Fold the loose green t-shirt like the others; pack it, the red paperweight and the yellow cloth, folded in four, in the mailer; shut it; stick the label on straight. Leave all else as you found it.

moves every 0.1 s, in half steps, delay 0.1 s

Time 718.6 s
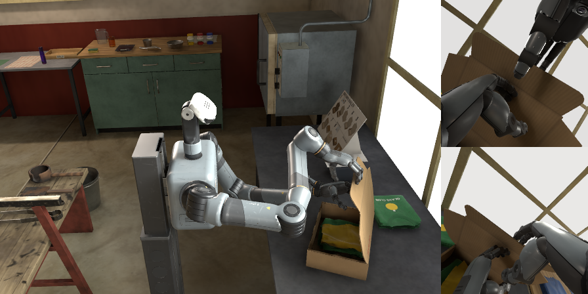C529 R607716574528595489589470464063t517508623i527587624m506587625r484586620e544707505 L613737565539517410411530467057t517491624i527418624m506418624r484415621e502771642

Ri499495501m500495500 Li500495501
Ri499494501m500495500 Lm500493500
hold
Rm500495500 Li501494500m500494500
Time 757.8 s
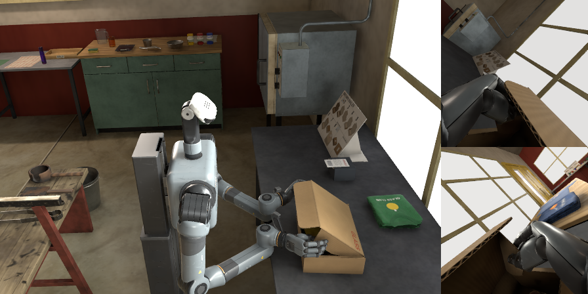C529 R581764544599503513514482403002t517539623i525560625m506554625r487550619e462778510 L589759618597505476476517405000t517460623i524445626m506446625r487449621e475773663

R501504503t499497500i500500499m500502500r500503500
Rt500496499i500501499m500503499r500504500
Rt500491500i501507499m500510500r499512501 Li498519491m500503498
R490498498498494504500t500486501i501512499m500517500r498517501
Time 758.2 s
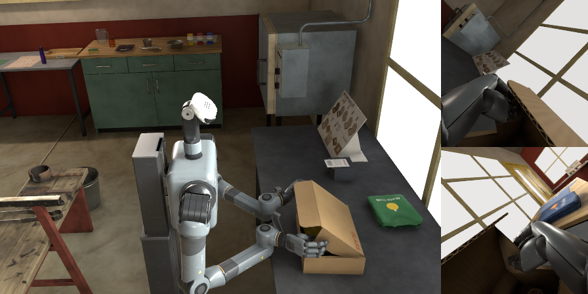C529 R582764545599504514514482403009t516535623i525563625m506558625r487554619e462778510 L590759618597505476476517405000t517461623i524445626m506447624r487450620e475773663

R477494492495490506500t500483501i502518499m500522499r498520501
R464488482491484511500t501482500i502521498m500523497r498520501
R455484473487480514500t501481500i502516500m500517499r499514501
R460484467487478514500t500481500i501513501m500513501r499516501
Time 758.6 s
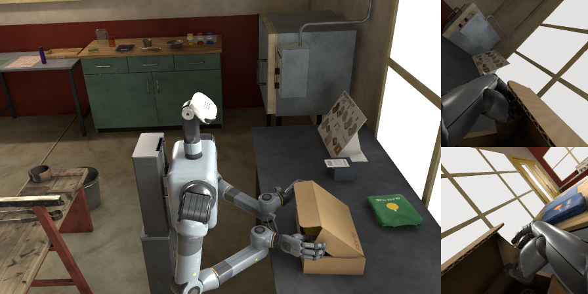C529 R575762541596513524526478406059t517512624i527588624m506587623r484581621e452774501 L590759617597505476475517405000t517461623i524446625m506447624r487450620e475773663

R475486463487478514500t500483500i501512501m500512501r498519500
R485486460486478516500t500484499i501513500m500514501r498520499
R490484458486476516500t500487498i501510499m500513500r499512499 Lt501480492m500502500
R500482461486476516500r499507500
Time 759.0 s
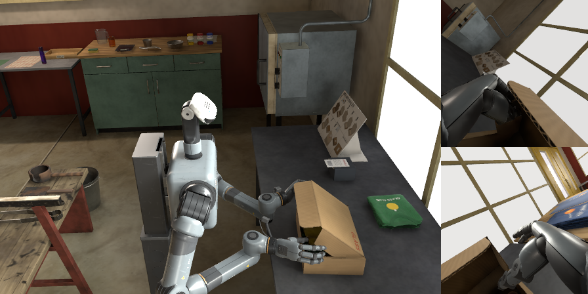C529 R570760533589527538545473415096t517491623i529605624m506604625r482603621e444766487 L589759617597505475475517405000t517461623i524446625m506447624r487450620e475773663

R513480466487478514500r500504500e508456433
R524476471487478514500r500503500e526458431
R533474475486478516500e541454428
R538472480486478516500
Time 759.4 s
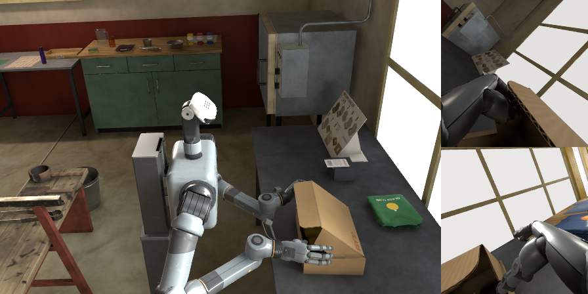C529 R573757527579539548560471425096t516488622i529604624m506607625r482606621e446759476 L589759617597505475475517405000t517461623i524446625m506447624r487450620e475773663

R541472481486478516500
R541474481486476516500
R543474482486476516500
R547476488486478516500
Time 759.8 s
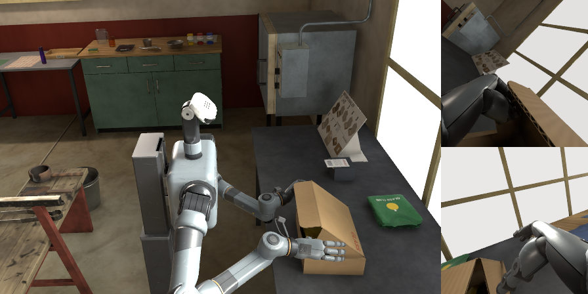C529 R583751523562554556577472442096t516488622i529604624m506607625r482607621e461740458 L589759617597505475475517405000t517461623i524446625m506447624r487450620e475773663

R554480498486478516500
R563486511486480516500
R574490522486480516500
R581494529487480514500
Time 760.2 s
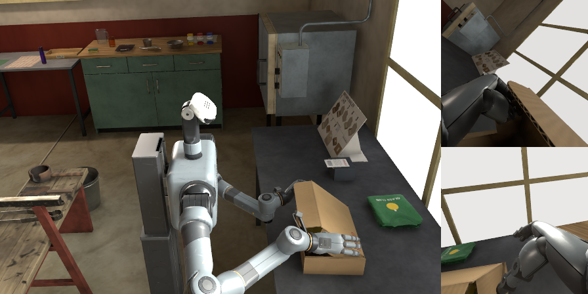C529 R594748524548565559587476456096t516488622i529604624m506607625r482607621e474726452 L589759617597505475475517405000t517461623i524446625m506447624r487450620e475773663

R583498535489480515500
R582502543489480515500
R580504547489480515500
R573510557490482513500
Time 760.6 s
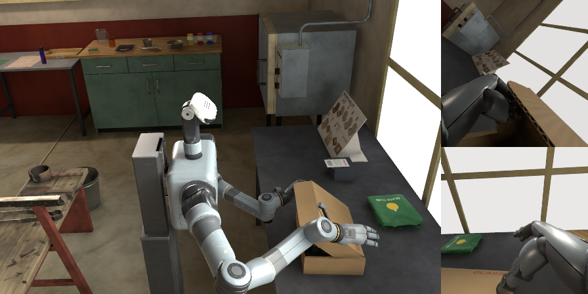C529 R610748532531575559594482472096t516488622i529604624m506607625r482607621e496719455 L589759617597505476475517405000t517461623i524446625m506447624r487450620e475773663

R563514565491486509500
R551524573495492506500e577518554
R542528578496496505500 Lr500499500
R536532582497496503500
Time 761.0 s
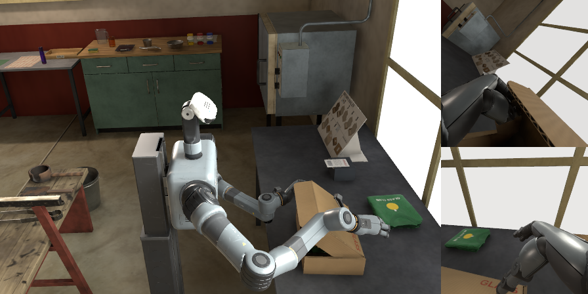C529 R623751545521580557598487482096t516488622i529604624m506607625r482607621e514719465 L589759617597505475475517405000t517461623i524446625m506447624r487450620e475773663

R533532583498496504500
R528534580498496504500 Lt501481492m500501499r500501499
R518536578
R504534561
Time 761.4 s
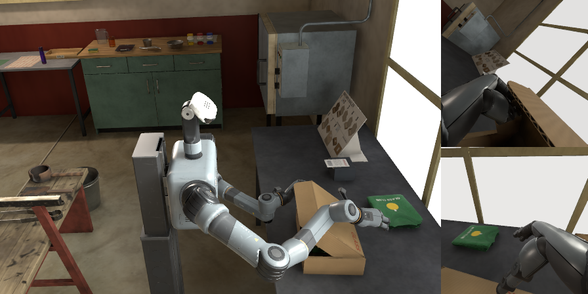C529 R629758563517581556598490485096t516488622i529604624m506607624r482607621e526725478 L589759617597505475475517405000t517461623i524446625m506447624r487450620e475773663

R490530542500500500500
R489520519
hold
R497504501
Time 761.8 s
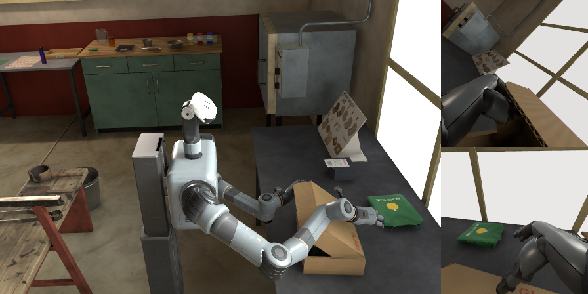C529 R628763571517582555598489485096t516488622i529604624m506607625r482607621e528731485 L589759617597505475475517405000t516461623i524446625m506447624r487450619e475773663

hold
hold
R499502502499494502500
R499504506500488504500e510478498
R500504509499482506500
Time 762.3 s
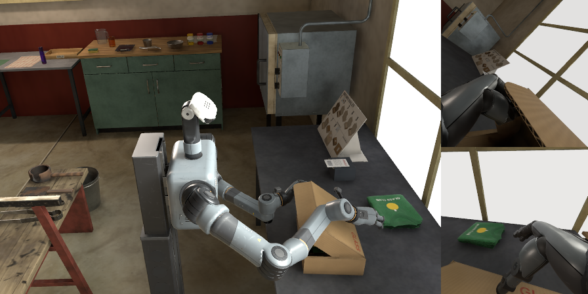C529 R628763571515582556599490488096t516488622i529604624m506607625r482607621e529729484 L589759617597505475475517405000t516462623i524446625m506447624r487450619e475773663

R500504509500478509500
R500504509500476509500
R501504512500474509500
R501506512498474510500
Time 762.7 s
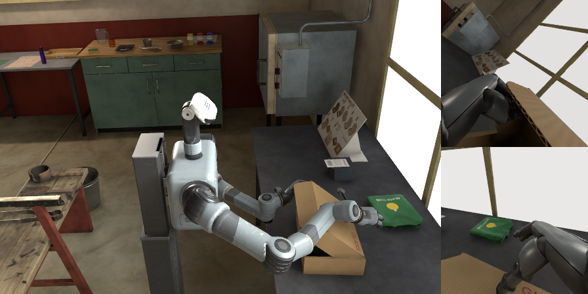C529 R627765573502582557600496502096t516488622i529604624m506607625r482607621e532724485 L590759617597505475475517405000t516462623i524446625m506447624r487450619e475773663

R501504512498476510500
R501506512500476509500
R501506513500476509500
R500504511499480506500
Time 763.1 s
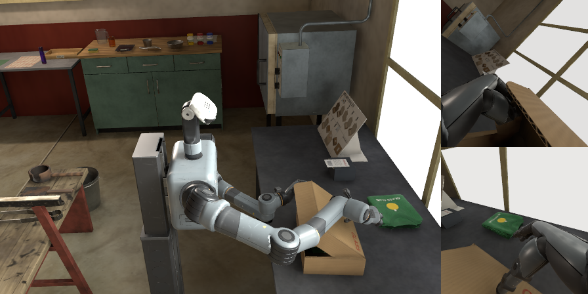C529 R627766575486582555598503521096t516488622i529604624m506607625r482607621e536719490 L590759617597505475475517405000t516462623i524446625m506447624r487450619e475773663

R499502508500484504500
hold
R500500500499498502500
hold
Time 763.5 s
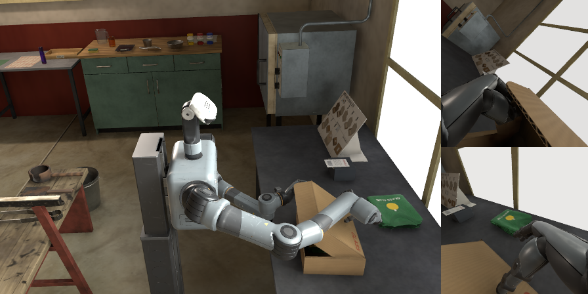C529 R627767577476581553594507532096t516488622i529604624m506607625r482607621e538720495 L590759617597505475475517405000t516462623i524446625m506447624r487450619e475773663

Lt503480492
hold
R498502499
R496506500
R494508499 Lm500500501
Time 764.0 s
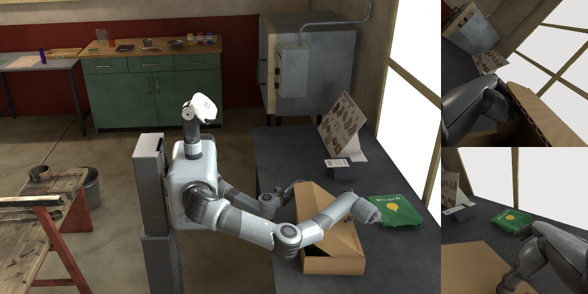C529 R627767577476581553594508532096t516488622i529604624m506607625r482607621e538720495 L590759617597505475475517405000t517462623i524446625m506447624r487450619e475773663

R496506500
R500500500t500499500 L500500500500500500500
hold
hold
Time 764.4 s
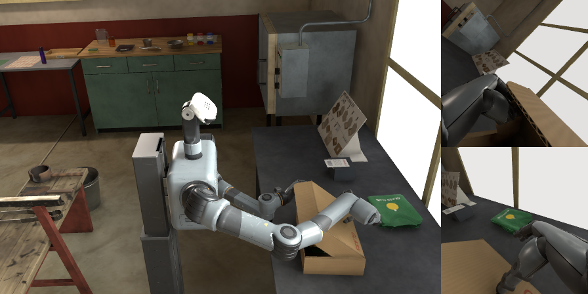C529 R626767577475581553594508532096t517487622i529604624m506607625r482607621e538720495 L590759617597505475475517405000t517462623i524446625m506447625r487450619e475773663

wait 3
Lt501485494i499514494m500501499
Lt500495499i500505499
Lt500501500i500499500m500499500r500499500
Lt500501500i500499500m500498501r500498500
Lt500501499i500498499m500497500r500497500
Lt500502499i500498499m500497500r500497500
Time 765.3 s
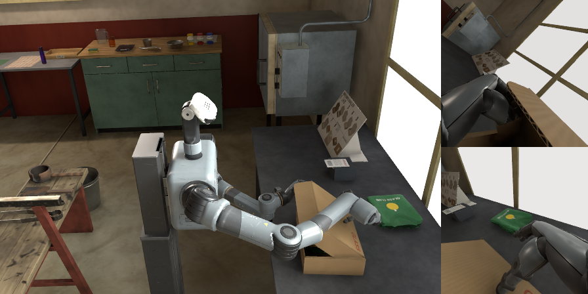C529 R626767577476581553594508532096t517487622i529604624m506607625r482607621e538720495 L590759617597505475475517405003t517464624i524444625m506445625r487449619e475773663

Lt500505500i501493500m500493500r499493501
R500500500499500497500 Lt500511500i501489500m500489500r499491501
Lt500508500i501491500r499490501
R498500499500500500500 Lt500504500r499491501
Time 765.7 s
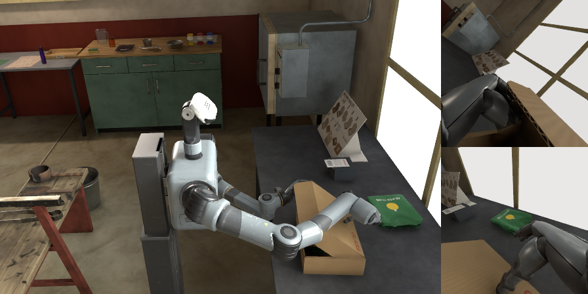C529 R626767577476582552594507532096t517487622i529604624m506607625r482607621e538720494 L590759617597505475475517405019t517471623i525436625m506437625r486441620e475773663

Li500499500
hold
hold
hold
L483498503505502502500t500505500i501495500m500495500r499494500
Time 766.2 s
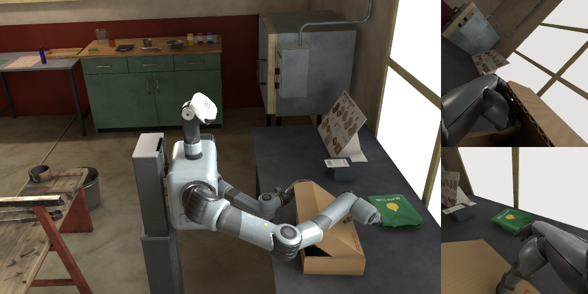C529 R626767577476582552594507532096t517488622i529604624m506607624r482607621e538720494 L590759617597505475475517405023t517473623i525434625m506433625r486434621e475773663

Rt501499500 L467496510511506505500t500511500i501489500m500489500r499489500
R500500500 L452492518515510507500t500516500i501484500m500485500r499485500
R499500502500500500500 L448492529520512509500t500518500i502483500m500484500r499484500
L461494538521512512500t500518500i502483500m500483500r499484500
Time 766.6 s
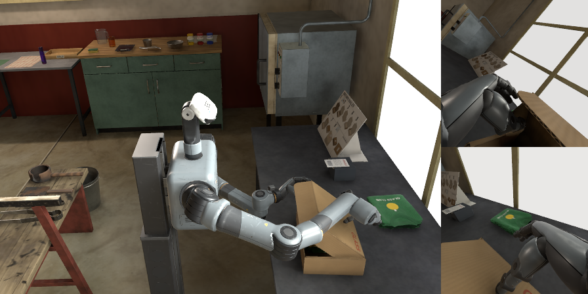C529 R626767577476582552594507532096t518487622i529604624m506607625r482607621e538720494 L582758619595512471469524408049t517486624i527420625m506420625r484420621e469770669

Rt499500499 L483494543521512512500t500518500i502484500m500482500r498482500
L497494547522514510500t500516499i501486500m500482499r498483500e482444564
R500502500 L501494547524514511500t500512498i501490499m500486499r499490500e489438565
R500504500 L509490539524512511500i501493498r499493500e498442554
